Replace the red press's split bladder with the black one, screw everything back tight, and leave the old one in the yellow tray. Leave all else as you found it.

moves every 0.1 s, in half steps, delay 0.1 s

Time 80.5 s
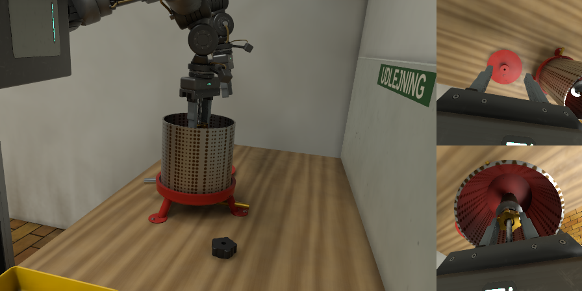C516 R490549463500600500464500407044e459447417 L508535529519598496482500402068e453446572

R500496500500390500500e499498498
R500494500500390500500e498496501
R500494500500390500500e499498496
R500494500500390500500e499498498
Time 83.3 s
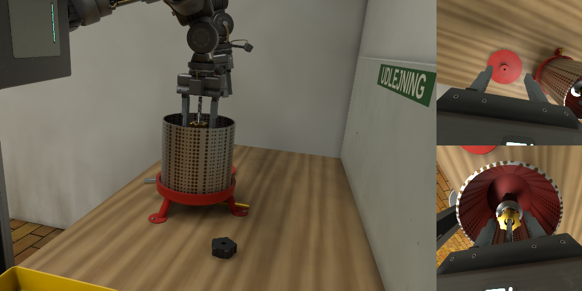C516 R490548463500600500590500456061e462456413 L508535529519598496482499402068e453446572

R500500500500612500500
R498502501500610500500e502506499
R500502500500608500500e499494503
R500500500500608500500e499496498
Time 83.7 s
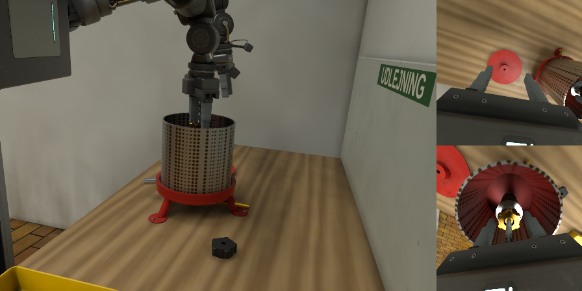C516 R490548463500600500531500405061e463458412 L508535529519598496482499402068e453446572

R500500500500610500500e501502496
R500500500500612500500e501502502
R500500500500612500500e499496503
R498500501500610500500
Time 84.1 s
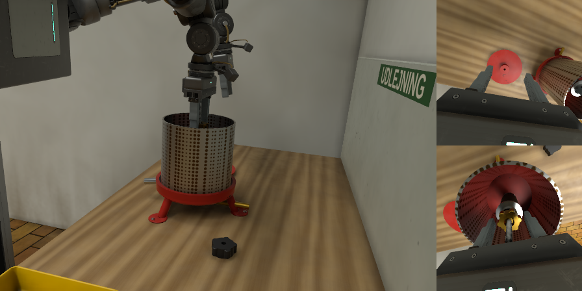C516 R490548463500600500452500412061e463458412 L508535529519598496482500402068e453446572

R497500499500610500500e501502502
R499500498500608500500e500500500
R500500500500608500500e499494503
R500500500501610502500
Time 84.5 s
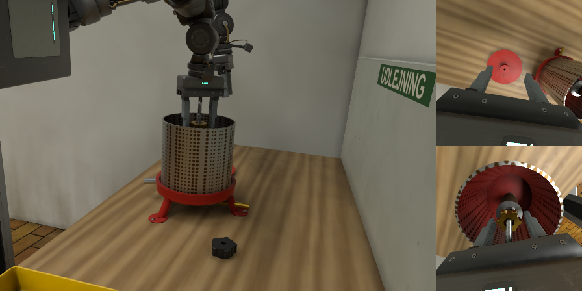C516 R490548463500600500404500473061e463458411 L508535529519598496482499402068e453446572

R500500500501612502500e500500500
R500502500500610500500e498496501
R500500500500610500500e499496503
R498500501500610500500e500500500
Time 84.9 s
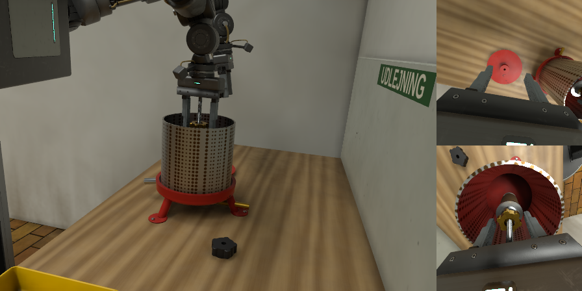C516 R490548463500600500409500542061e463458411 L508535529519598496482499402068e453446572

R500500500500612500500e501502502
R499500498500610500500
R499500498500586500500
R500500500500544500500
